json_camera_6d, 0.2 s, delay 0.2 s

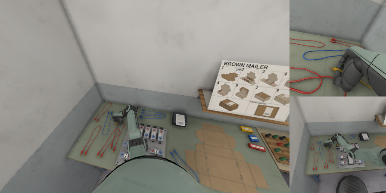R -269 257 997, -20 85 48, -81 -42 41, 0, tips 22 41 128, 25 66 131, 8 53 76, -13 50 68. Base. Head 7 46. Camera 893, 0 -70 -72
{"arm": {"position": [-0.269, 0.257, 0.997], "rotation": [-0.553, 0.306, -0.775, -0.809, -0.420, 0.412], "gripper": 0.000, "thumb": [0.022, 0.041, 0.128], "index": [0.025, 0.066, 0.131], "middle": [0.008, 0.053, 0.076], "ring": [-0.013, 0.050, 0.068]}, "base": [0.000, 0.000, 0.000], "head": [0.115, 0.801]}

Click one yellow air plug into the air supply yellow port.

{"arm": {"position": [-0.269, 0.255, 0.994], "rotation": [-0.553, 0.305, -0.775, -0.809, -0.419, 0.412], "gripper": 0.000, "thumb": [0.023, 0.049, 0.125], "index": [0.026, 0.058, 0.127], "middle": [0.008, 0.054, 0.076], "ring": [-0.013, 0.051, 0.067]}, "base": [0.000, 0.000, 0.000], "head": [0.115, 0.802]}
